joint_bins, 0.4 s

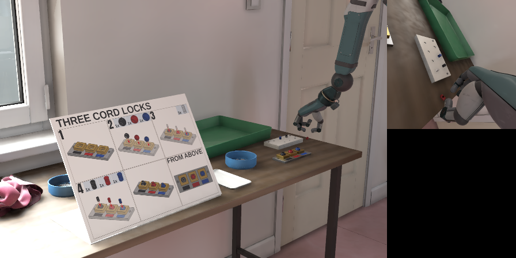R joints 25 41 129 -29 -15, 478 -191 25, -4 -16 -99, 97 -23 0, 10, tips 17 28 106, 18 62 107, 6 43 74. Torso joints 605. Base. Camera 551 1752 563, 18 -95 -27, -98 -18 0

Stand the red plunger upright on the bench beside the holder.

128 130 127 127 128 17 128 131 128 128 128 129 128 128 128 128 128 128 128
